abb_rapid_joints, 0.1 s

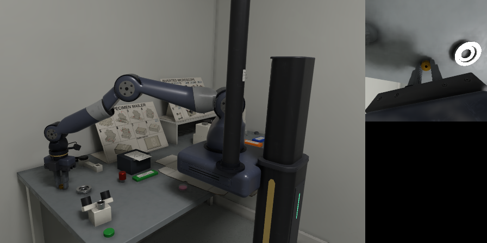R joints -42 87 30 0 64 102, 548 431 777, 0 0 -100, -87 -50 0, 23. Torso joints 571. Base. Camera -445 800 1265, 66 -72 -22, -74 -68 2
MoveAbsJ [-41.5,86.6,29.5,-0.1,63.9,101.8], vmax, fine, tool0;
g_MoveTo 23.4;
Set_torso [570.7];
Set_base [0.0,0.0,0.0];

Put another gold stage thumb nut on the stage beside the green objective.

MoveAbsJ [-40.5,80.9,36.3,-0.2,62.9,96.1], vmax, fine, tool0;
g_MoveTo 18.5;
Set_base [0.0,-0.1,0.0];
